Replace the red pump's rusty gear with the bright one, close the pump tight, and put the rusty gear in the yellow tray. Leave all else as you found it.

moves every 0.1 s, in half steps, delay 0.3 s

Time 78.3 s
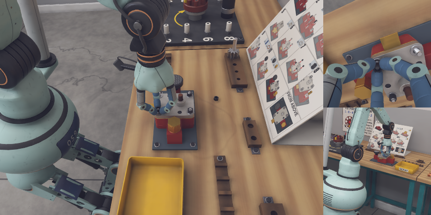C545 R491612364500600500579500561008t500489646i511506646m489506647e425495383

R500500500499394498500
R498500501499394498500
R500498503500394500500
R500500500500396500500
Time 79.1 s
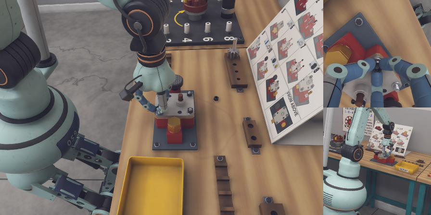C545 R491611364500600500442500581008t500488647i511506646m489506647e425495383

hold
R500498500500500500500
hold
hold
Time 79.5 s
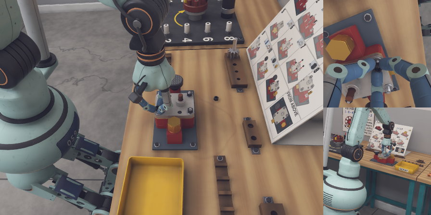C545 R491611364500600500439500579008t500489646i511506646m489506647e425494383

R500496500
R500490500500504500500
R502474499500524500500
R510462497501550502500
R538470487501576502500
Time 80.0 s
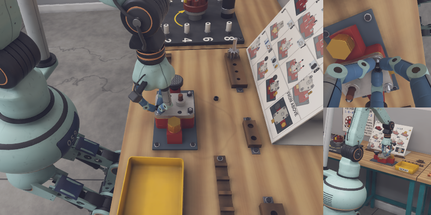C545 R491610364500600500439500580008t500489646i511506646m489506647e424494383

R569486477500594500500
R588496472500604500500
R594498470501608502500
R593500468501608502500
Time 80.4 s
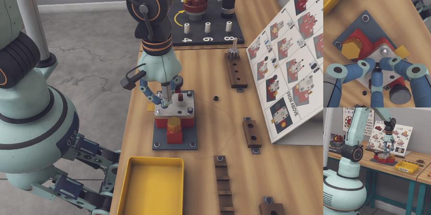C545 R499604362500600500488500599008t500489646i511506646m489506647e428495382

R591504470500608500500
R579514474499606498500i491493495
R565526478499606498500
R549546484502608499500
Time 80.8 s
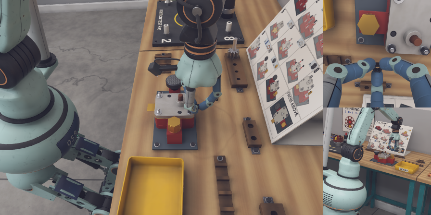C545 R520604355499600500565500576008t500489646i511506646m489506647e445504377

R531564490502606499500
R515576496500598500500i489494494
R504578499500590500500
R500562500499570498500
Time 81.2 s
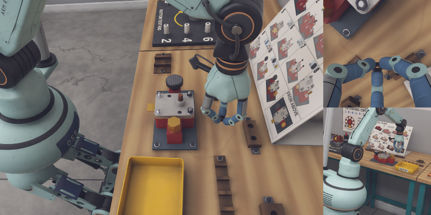C545 R531613351500600501600500506008t500489646i512505646m490506646e456513373

R499540498499546498500
R497522500500524500500
R500506500500508500500
hold
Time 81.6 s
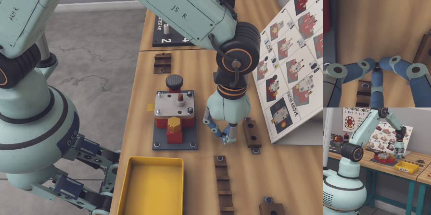C545 R532627351500600500589500455008t500489646i511506646m490506646e461517372

hold
Rt500507497i492496495m508495495
Rt500502499i497499499m503498499
Rt500499500i501500500m499501500
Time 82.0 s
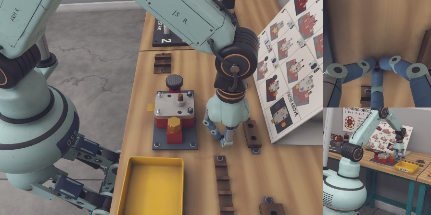C545 R532628351500600500587500451008t500489646i511506646m490506646e461518372

Rt500497500i503501500m497502500
Rt500495500i504502500m496502500
Rm497502500
Ri501501500
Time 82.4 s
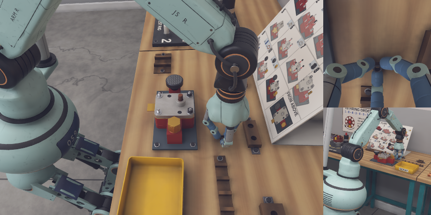C545 R532628351500600500587500452013t500486647i513507646m488508647e461518372

Ri500501500
R500498500i500501500m499500500
R500484500
R500470500
R498478501
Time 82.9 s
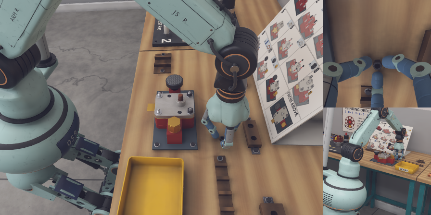C545 R532628351500600500588500452019t500483647i515508647m485509647e461518372

hold
R500500500
hold
R500496500500504500500t500506500i496498500m505497500
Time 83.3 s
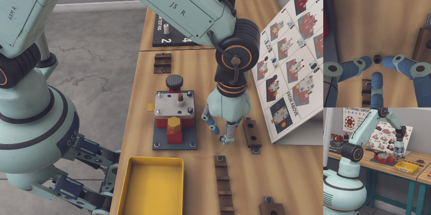C545 R532623351500600500588500452019t500483647i515509647m485509647e459516372

R500476500500528500500
R500454500500558500500t500506500i496498500m505497500
R497438503500582500500t500506500i495497500m505497500
R493434508501594502500t500506500m505497500
R487442519503600500500t500506500i495497500m505497500
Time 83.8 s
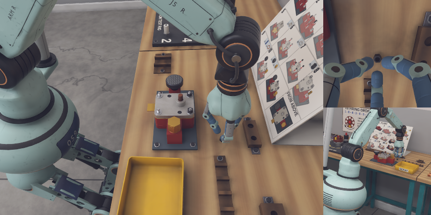C545 R532620351500600500579500439011t500488647i513507647m488507647e458514373

R480458529501600502500i495497500m505497500
R470474545501604502500t500503499i495497500m504497499
R461490557500602500500t500506497i495497497m507496496
R458496562500602500500t500505497m506496496
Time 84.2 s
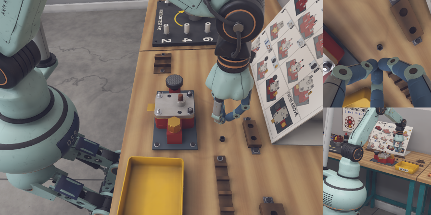C545 R529606355500600500509500400000t500493648i508505648m493505648e451508376

R456500564501602502500
R456504564501606502500t500506497i494496497m507495496
R458508560501604502500
R468514546501590502500
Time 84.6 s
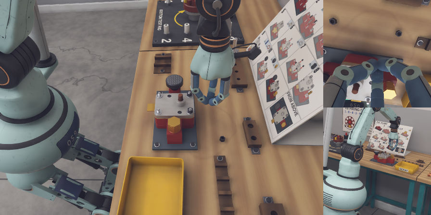C545 R521604366501600500445500416000t500494647i507504647m494504648e443502381

R481520528501572502500
R492516512501542502500t500505497m507496496
hold
hold
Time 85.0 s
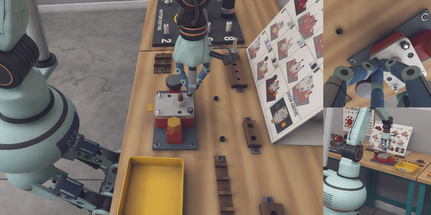C545 R513606378500600500404500472000t500494647i507504647m494504648e438500384

Ri495497497
R500504500500492500500
R500520500500450500500
R500536500499406498500t500505498
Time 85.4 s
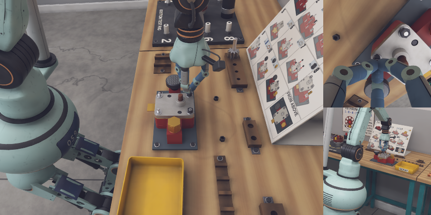C545 R513608379500600500401500484000t500494647i507504647m494504648e438500384

R500528500500386497500m506497497
R500524500500380500500t500509496i492495496m509495496
R502524499498380501500
R503524500498380501500
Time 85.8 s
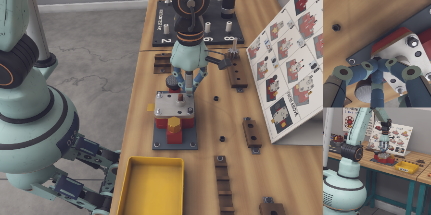C545 R512610379501600500419501441000t500493647i507504646m494503646e439500384

R501524502500384500500t500510495i491495495m510495495
R500524500500380500500t500512495i490494494m512493494
R500524500500382500500
R501524502498380501500t500511495i491495495m511494495
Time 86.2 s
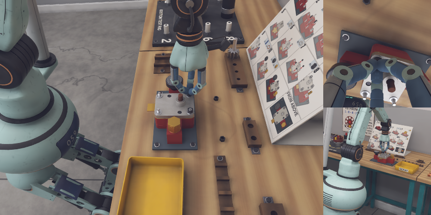C545 R512610379501600500497500400000t500493647i506504646m494503646e439500384

R500524500498380501500t500511494i490494494m512493494
R500524500500380500500t500512494i489493494
R500524500501380502500t500513494i488492493m514492493
R501524502498382501500t500514493i487492492m515491492
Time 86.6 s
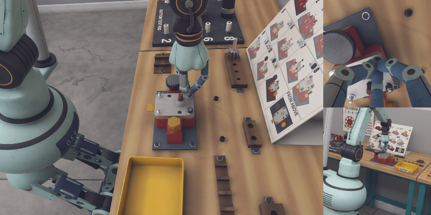C545 R512610379501600500576499435000t500494648i506504646m495503646e439500384

R501524502498380501500t500514492i486491491m516491491
R500524500498382501500
R500524500498382501500
R500524500498384501500
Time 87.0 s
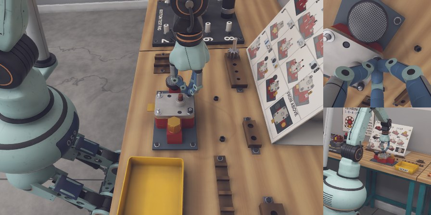C545 R513610379501600500598499519000t500494648i506504646m495503646e439500384

R498524501500384503500
R498524501500380503500
R498524501498380501500
R498524501498380501500
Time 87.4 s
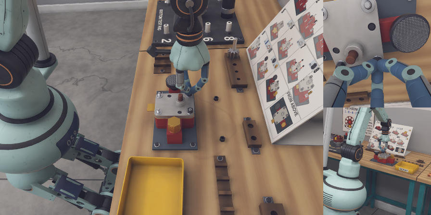C545 R513610379501600500537500593000t500494648i506504646m495503646e439500384

R499524498498380501500
R499524498498380501500
R499524498498382501500
R499520498498388501500
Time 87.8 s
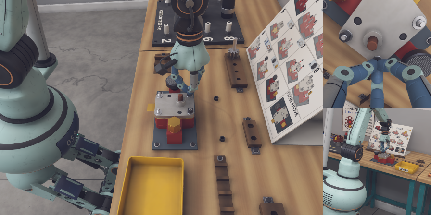C545 R513610379501600500460500592000t500494648i506504646m495503646e439500384

R499504498498432501500
R499488498500474500500
R499486498t500513493
hold
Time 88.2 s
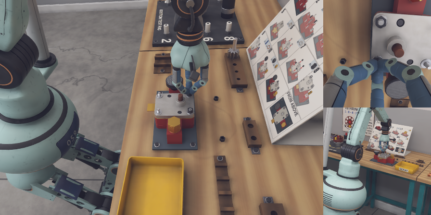C545 R513610379501600500406500533000t500494647i506504646m495503646e439500384

hold
hold
R500500500500550500500
R500500500501600502500
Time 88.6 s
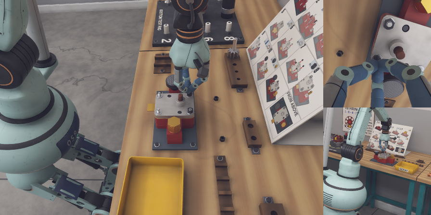C545 R513608379501600501404500528000t500494647i506504646m495504647e438500384

R500500500501618502500
R500500500501618502500t500507496i493496496m508494495
R498500501501618502500t500505498i495497498m506496497
R500500500501616502500m506497497
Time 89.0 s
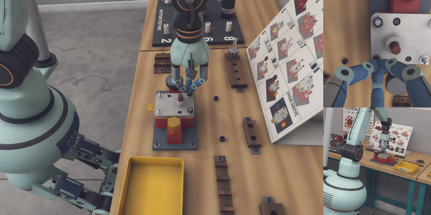C545 R513608379501600501428500569000t500494647i506504646m495504647e438500384

R500500500501618502500t500505497i495497497
R500500500501618502500t500504497i495498497m505497497
R500500500501620502500
R500500500501620502500t500505497i495497497m506497496
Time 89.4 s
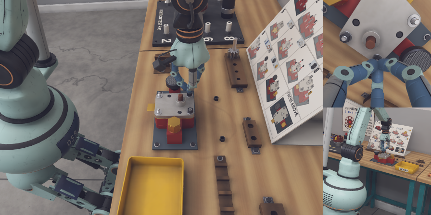C545 R512608379501600501509499600000t500493648i507504647m494504648e438500384

R500500500501616502500
R500500500501616502500
R500500500501620502500
R500500500501620502500t500504497m505497497
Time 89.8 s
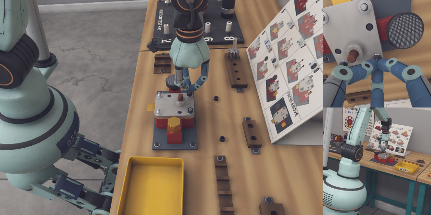C545 R512608379500600501583499555000t500493647i507504647m494504647e438500384

R500500500501620502500
R500502500500616500500
R500502500500616500500
R500500500501618502500m505498497
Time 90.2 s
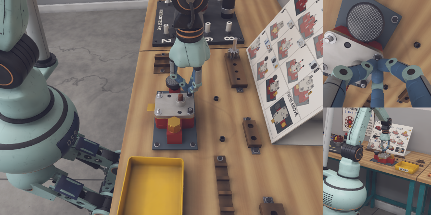C545 R512608379500600501595500467000t500493647i507504647m494504647e438500384

R500498500501620502500
R500500500501616502500
R500500500501616502500
R500500500500620500500
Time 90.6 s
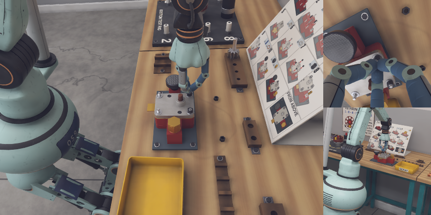C545 R512608379500600500534500406000t500493647i507504647m494504647e438500384

R500500500500618500500
R500502500501618502500t500504498
R500508500501620502500
R500514500500600500500
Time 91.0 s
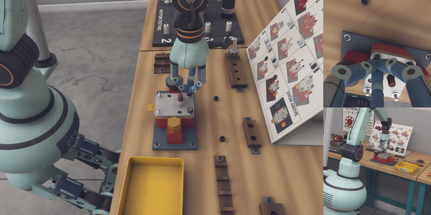C545 R512608379500600500448500414000t500493647i507504647m494504647e438500384

R500520500500518500500
R501524502500430500500
R501522502499390498500
R503522500497380500500t500508496i491495496m510496496
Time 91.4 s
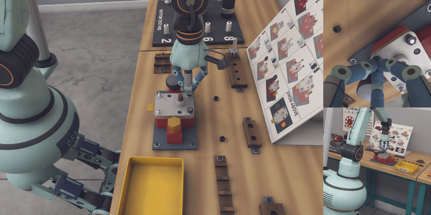C545 R512610379501600500406501467000t500493647i507504646m494504646e439500384

R502522499498380501500t500513493i487492492m515493492
R503522500500378500500
R501522502500380500500t500515493i487493492m515493492
R501520502500378500500m515492492
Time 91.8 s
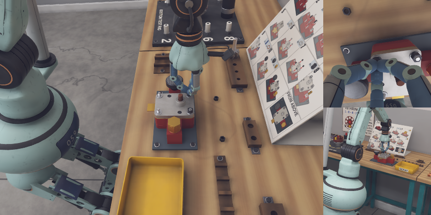C545 R512610379501600500452500412000t500493647i506503645m494503645e439500384

R501520502500378500500
R502522499500382500500i487492492
R502522499498382501500t500514493m516491492
R500522500498376501500
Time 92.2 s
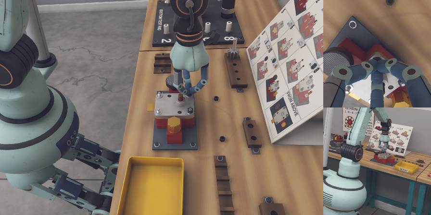C545 R512610379501600500540500408000t500494647i506504645m495503645e439500384

R500522500500380500500i486492492
R500522500500380500500
R501522502500378500500
R501522502498380501500
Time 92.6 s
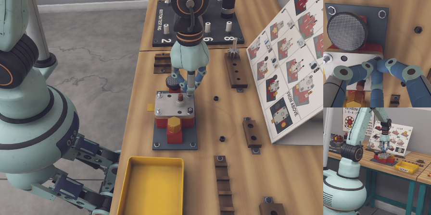C545 R512610379501600500596499473000t500494647i506503646m495503646e439500384

R500522500498380501500
R500522500500380500500
R498522501500378500500
R498522501498378501500
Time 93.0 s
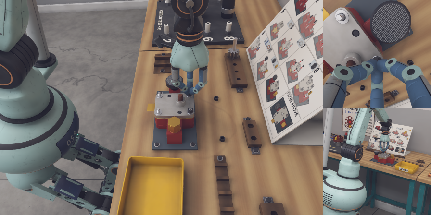C545 R513610379501600500581499559000t500494647i506503646m495503646e439500384

R500522500498380501500
R500522500498380501500
R499522498498378501500
R499522498498378501500
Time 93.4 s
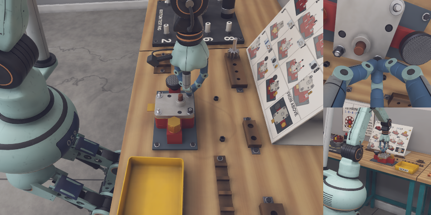C545 R513610379501600500494500600000t500494647i506503646m495503646e439500384

R499522498498378501500
R499520498500386500500
R499504498500428500500
R499488498498472501500
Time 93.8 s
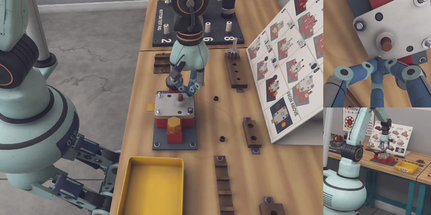C545 R513610379501600500425500566000t500494647i506504646m495503646e439500384

R500486500t500514493
R498490501
hold
hold
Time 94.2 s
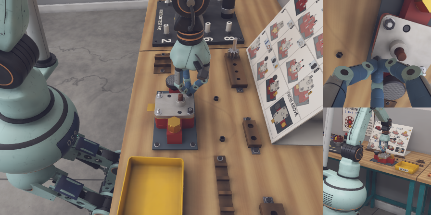C545 R513608379500600500404500528000t500494647i506504647m495504647e438500384

R500500500500508500500t500513493
R500500500500550500500i486492491
R500500500500594500500t500507496i493496496m508495495
R502500499500614500500t500505497i496497498m505497497
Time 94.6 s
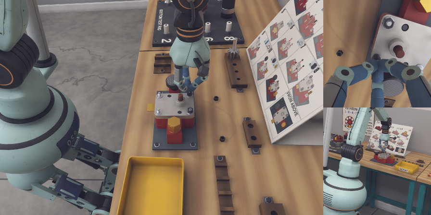C545 R512607379500600500404500529000t500494648i506504647m495504647e438500384

R500500500501618502500t500505497
R500502500501620502500t500505497i496497497
R500502500501620502500
R500500500500618500500
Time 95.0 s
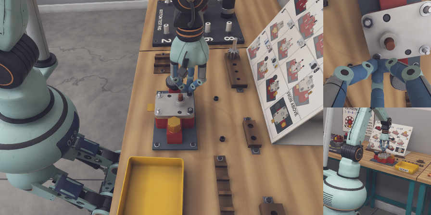C545 R512607379500600500454500589000t500493648i507504647m494504647e438500384

R500500500500620500500
R500500500501618502500t500505497
R500500500501618502500m505497497
R500500500501620502500
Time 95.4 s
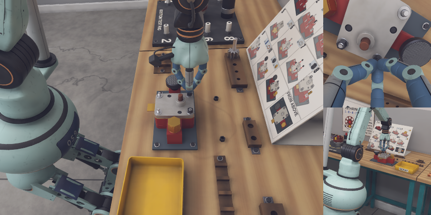C545 R512608379500600500542500591000t500493647i507504647m494504647e438499384

R500500500500620500500m505498497
R500500500500618500500
R500500500501616502500t500505497
R500500500501618502500
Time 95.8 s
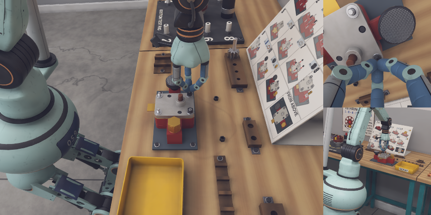C545 R512607379500600500594500534000t500493647i507504647m494504647e438500384

R500500500500616500500
R500500500500618500500t500504498
R500500500500618500500
R500500500501618502500
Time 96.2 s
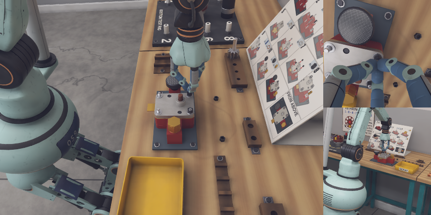C545 R512607379500600500579500439000t500493647i507504646m494504647e438500384

R500500500503616500500
R500502500500616500500
R500500500500618500500
R500500500500620500500
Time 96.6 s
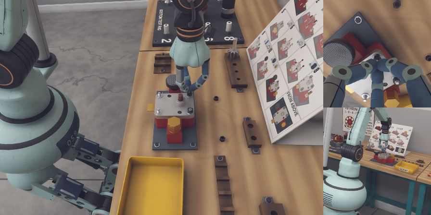C545 R512607379500600500512500401000t500493647i507504646m494504647e438500384

R500502500501618502500
R500508500501616502500
R500514500500600500500
R500520500500520500500i496497498
